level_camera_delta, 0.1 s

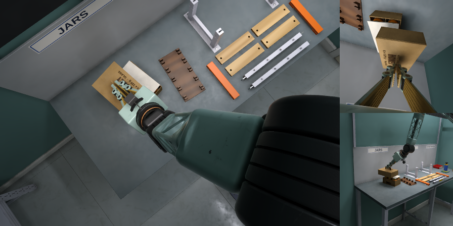R -188 883 187, -54 67 50, -66 3 -75, 5. Camera 1104, 0 99 10, 100 0 0

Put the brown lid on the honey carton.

R533505532501498498495
